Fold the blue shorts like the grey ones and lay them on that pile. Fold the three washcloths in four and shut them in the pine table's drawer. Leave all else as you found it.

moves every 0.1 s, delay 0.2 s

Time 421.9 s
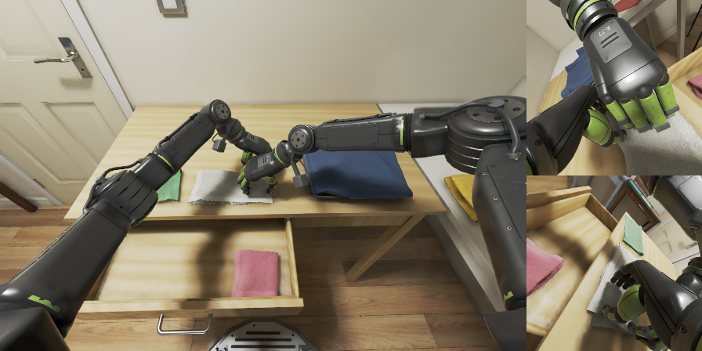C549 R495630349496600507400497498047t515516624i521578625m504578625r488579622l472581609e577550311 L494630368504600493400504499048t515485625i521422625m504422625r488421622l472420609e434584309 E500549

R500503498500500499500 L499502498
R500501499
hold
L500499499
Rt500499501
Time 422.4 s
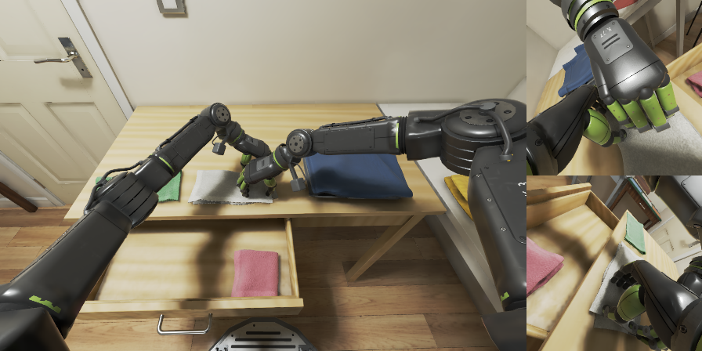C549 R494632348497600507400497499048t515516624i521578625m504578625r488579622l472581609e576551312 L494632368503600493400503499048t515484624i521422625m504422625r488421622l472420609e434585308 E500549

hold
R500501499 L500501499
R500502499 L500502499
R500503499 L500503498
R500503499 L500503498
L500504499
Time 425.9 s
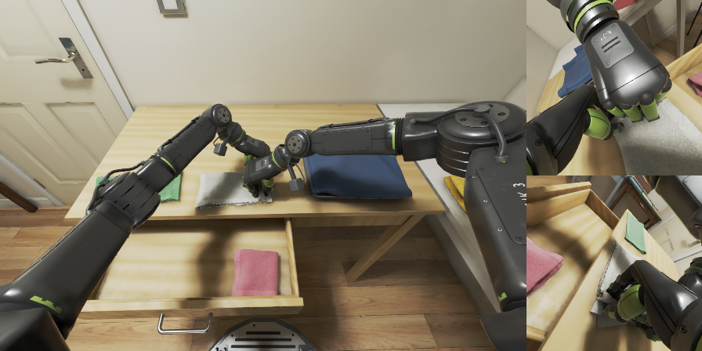C549 R494633349497600507400497499018t514516625i521549625m504549626r488547621l472549610e576552313 L495632369504600493400504499009t515470625i521447626m504447626r487452622l472451610e435585309 E500549

R500504498t505538486i498480490m501490496 Lt504461484i497519491m501508495
Rt506536486 Lt505459480i497522489m501510494
Rt506536485m502489495
Rt506538484
R499503498 Lt504461481m500511495
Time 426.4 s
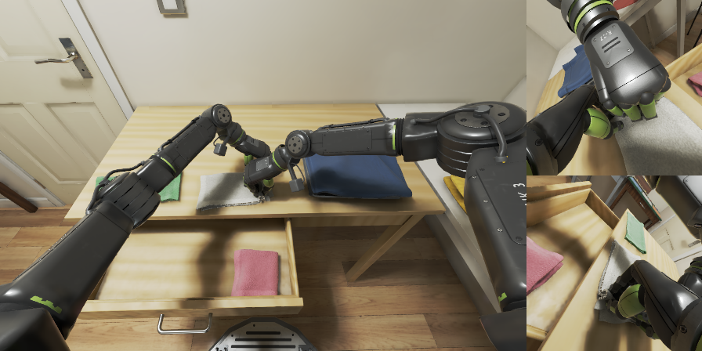C549 R494633349497600507400497499004t513528624i521547625m503547625r488547621l472549609e576552313 L494632369504600493400504499003t516467625i522449626m505448625r487453622l472451610e435585309 E500549

L499504498
R499504498 L500504499i496523489
L500505499t504460481
R498503498
L500504499m502511495
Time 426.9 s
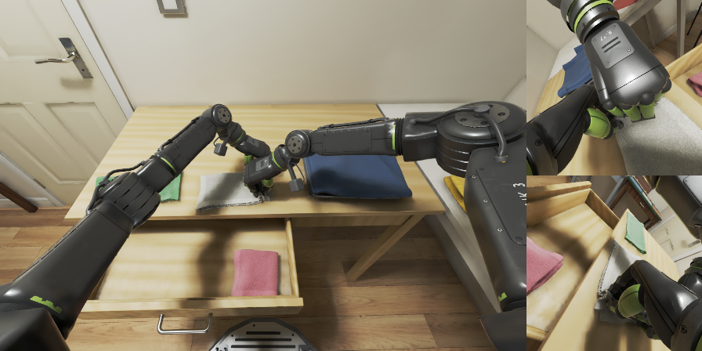C549 R494633349497600507400497500003t513529624i521547625m503546625r488547621l472549609e575552313 L495632369504600493400503499003t516467625i522449626m503449625r487453622l472451610e435585309 E500549

R498504498 Lt505459480
Li496523488
L501504498
R498503498 Lm501511494
L501504498
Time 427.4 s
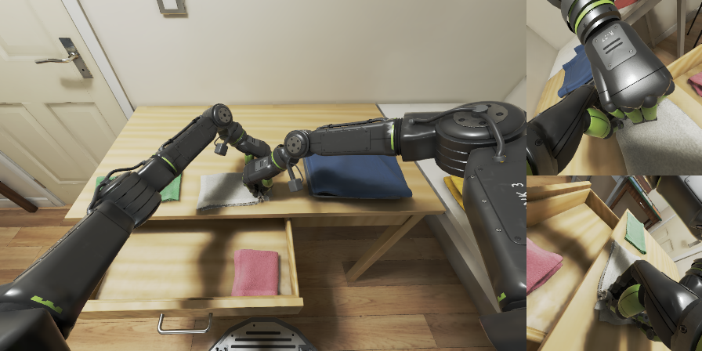C549 R493633349497600507400497500003t513528624i521547624m503546625r488547621l472549609e575552313 L495632369503600493400503499003t516467625i522449626m504449626r487453622l472451610e435585309 E500549

R498504498
L501504499
R499503498
R499503498
hold
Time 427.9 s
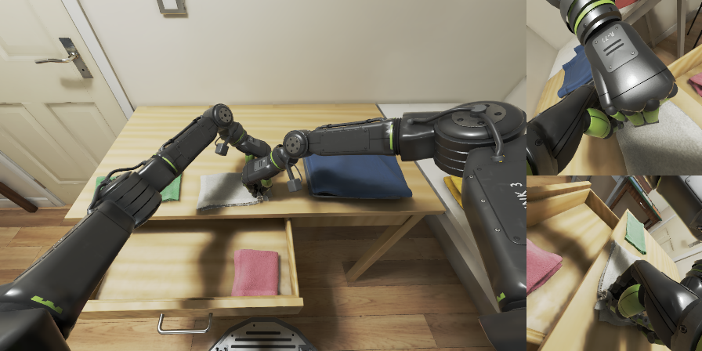C549 R493633349497600507400498499003t513528624i521547625m503546625r488547621l472549609e575552313 L495632369503600493400503499002t516467625i522449626m502450625r487453622l472451610e436585309 E500549

L501503498
hold
R499504498 L500504499
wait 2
R498494498 L498494498
R496483498 L496484498
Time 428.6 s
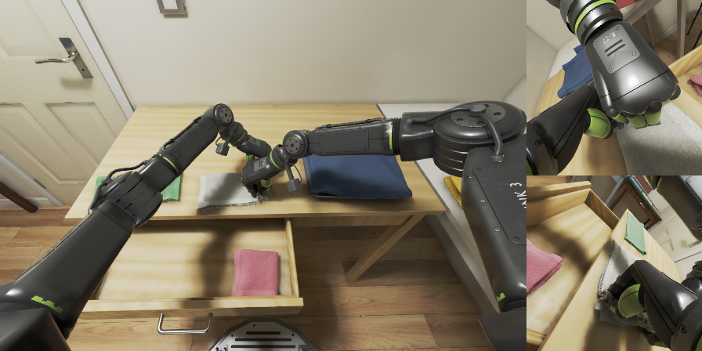C549 R492633349497600507400498499003t513529624i521547625m503546625r488547621l472549609e574552313 L496632369503600493400503499002t516467625i522449626m502450625r487453622l472451610e436585309 E500549

R494474499 L494475499
R492469498 L492469498
R491468498e497483499 L491468498
R490469498e494481499 L491469498
R490469499e494483499 L490469499
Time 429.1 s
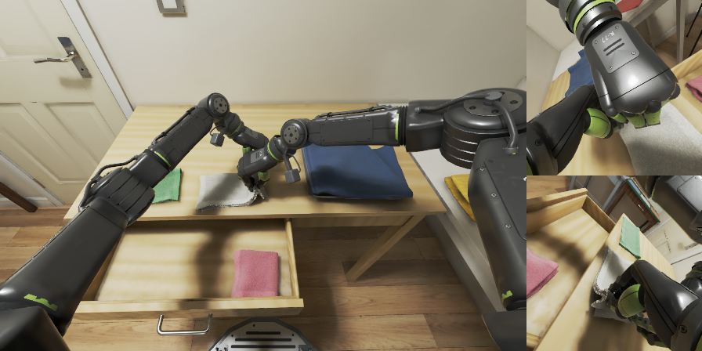C549 R490623348497600507400497499002t513529624i521547625m503546625r488547621l472549609e575546312 L493623368503600493400503499002t516466625i523449626m502450625r487453622l472451610e432582309 E500549

R490470498e494485499 L489470498
R488470498e492485499 L488470498
R487469497e491485499 L488469497
R488469497e492485498 L487469497
R488470496e491486498 L487470496
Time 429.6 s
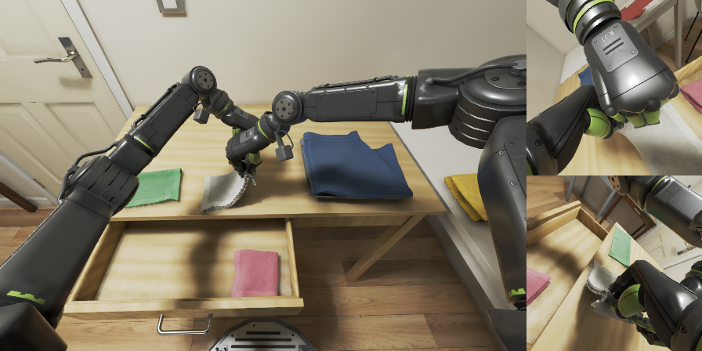C549 R484607348497600507400497499002t513529624i521547625m503546625r488547621l472549609e571536311 L487607367503600493400503499002t516466625i523449626m502450625r487453622l472451610e427576310 E500549

R488472495e491487498 L489472495
R489473494e492487497 L489473495
R490474491e494486496 L490475491
R491475486e496485495 L491475486
R492476479e499482493 L492476480
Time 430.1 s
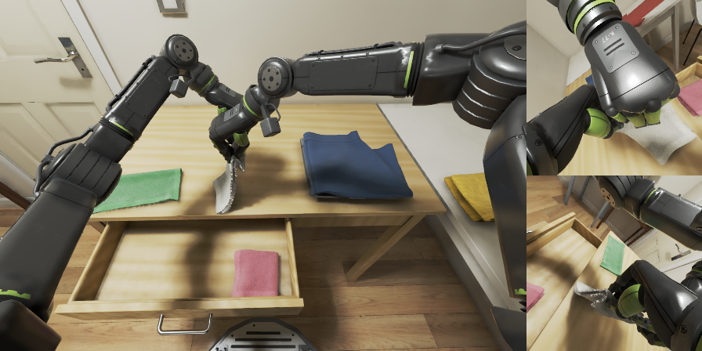C549 R478592346497600507400497499002t513529624i521547625m503546625r488547621l472549609e567527310 L481591366503600493400503499002t516466625i523449626m502450625r487453622l472451610e422570311 E500549

R493478474e500481492 L493479474
R496484472e502483491 L495485471
R498491471e503485491 L497491471
R500497470e504486491 L499496470
R501499468e504485491 L501500469
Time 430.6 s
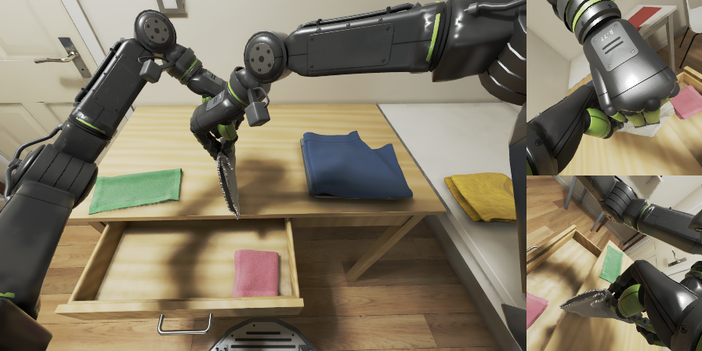C549 R474580336497600507400498500002t513529624i521547625m503546625r488547621l472549609e567517305 L477580355503600493400503499002t516466625i523449626m502450625r487453622l472451610e413569308 E500549

R502502466499499501500e503485490 L502502467
R502503466e501484489 L502503466
R502504466e498484489 L501504466
R502504467e496483489 L502505467
R502505470e494484489 L502506471
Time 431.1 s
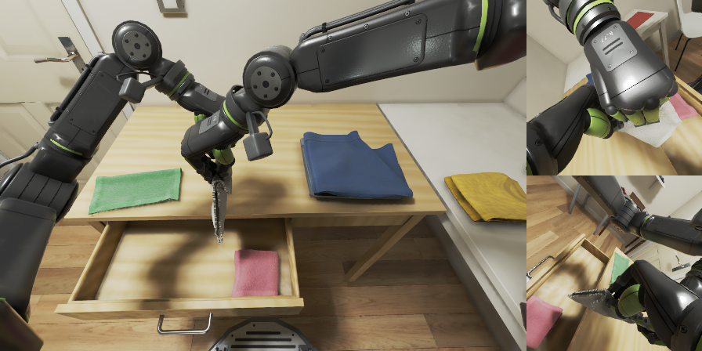C549 R474581319497600507400497499002t513529624i521548625m503546625r488547621l472549609e568508300 L476581338503600493400503499002t516466625i523449626m502450625r487453622l472451610e405574303 E500549

R502507474e492486489 L502507475
R502511477e489488491 L502510477
R502515479e485489492 L502514479
R502520481e479488492 L502520482
R502525482e471489491 L502526483
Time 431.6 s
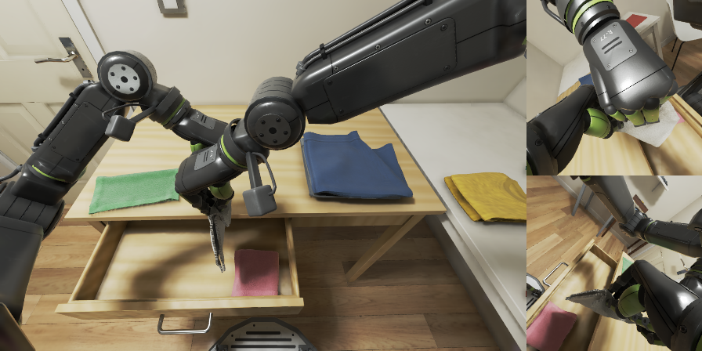C549 R474585304497600507400497499002t513529624i521548625m503546625r488547621l472549609e564499293 L477585323503600493400503499002t516466625i523449626m502450625r487453622l472451610e399579297 E500549

R502527485 L502527485
R502526488 L501526488
R502520491 L502520492
R502515494 L502514495
L502507497
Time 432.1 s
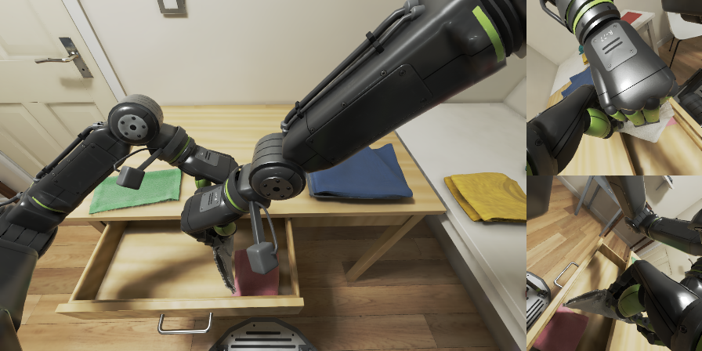C549 R475600295497600507400497499002t513529624i521548625m503546625r488547621l472549609e547494289 L478600315503600493400503499002t516466625i523449626m502450625r487453622l472451610e394587289 E500549

R501501498
R501499499 L501499499
hold
hold
hold
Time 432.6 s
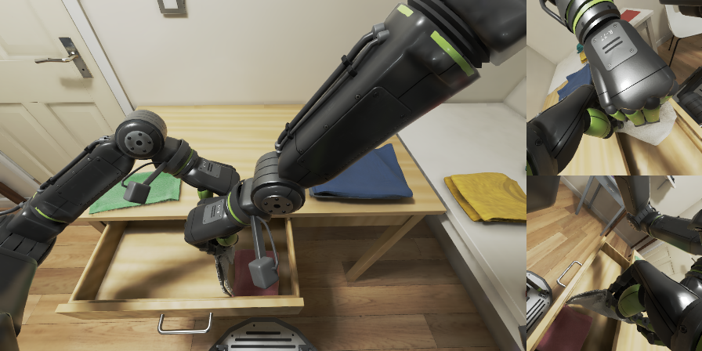C549 R475603295497600507400497499002t513529624i521548625m503546625r488547621l472549609e544494289 L478603314503600493400503499002t516466625i523449626m502450625r487453622l472451610e394588288 E500549

L501499500
L502499500
hold
hold
hold
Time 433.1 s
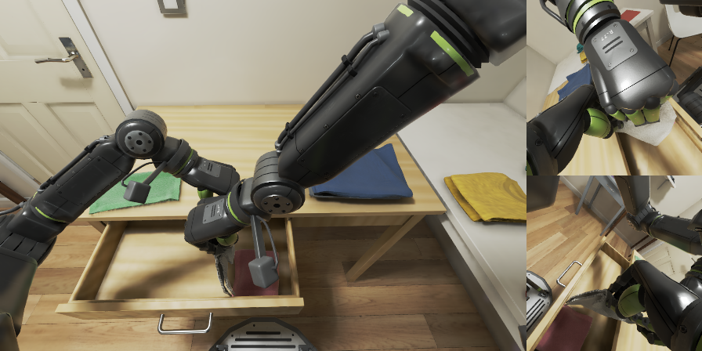C549 R475603295497600507400497499002t513529624i521548625m503546625r488547621l472549609e544494289 L478603314503600493400503499002t516466625i523449626m502450625r487453622l472451610e394588288 E500549

hold
hold
Re500500500
Re502502502
Re504503504
